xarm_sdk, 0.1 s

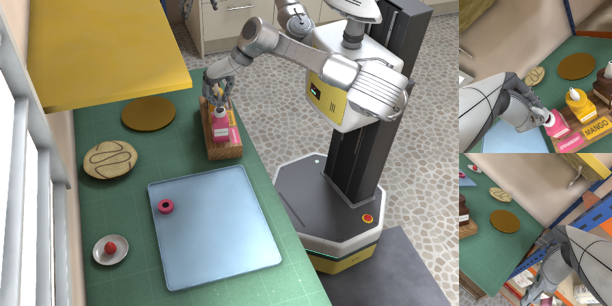R 407 -419 1064, 0 0 -100, 100 0 0, 104, tips 9 -10 133, 25 112 135, 7 113 135, -11 113 131. L 546 26 1030, -1 1 -100, -95 30 1, 9, tips 16 -35 134, 25 -61 136, 6 -59 136, -11 -54 132. Base. Camera 960 938 1815, -31 -63 -71, -90 44 0
right.set_servo_cartesian([406.6, -418.6, 1064.2, -179.9, 0.0, 90.0])
right.set_gripper_position(850)
right.move_thumb(8.8, -10.0, 133.1)
right.move_index(24.9, 112.3, 134.9)
right.move_middle(6.5, 112.7, 135.3)
right.move_ring(-11.4, 113.1, 131.3)
left.set_servo_cartesian([546.2, 26.0, 1030.2, 179.6, 0.2, -107.7])
left.set_gripper_position(72)
left.move_thumb(16.0, -35.2, 134.4)
left.move_index(25.3, -61.1, 136.2)
left.move_middle(6.0, -59.3, 135.7)
left.move_ring(-11.0, -53.9, 131.5)
base.move(0.0, 0.0, 0.0)

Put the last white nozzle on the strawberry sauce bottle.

right.set_servo_cartesian([406.6, -418.7, 1064.1, -179.9, 0.0, 90.0])
left.set_servo_cartesian([545.5, 26.9, 1027.9, 179.6, 0.2, -107.7])
left.set_gripper_position(0)
left.move_thumb(15.0, -43.2, 132.4)
left.move_index(24.0, -54.5, 134.0)
left.move_middle(6.0, -58.0, 135.2)
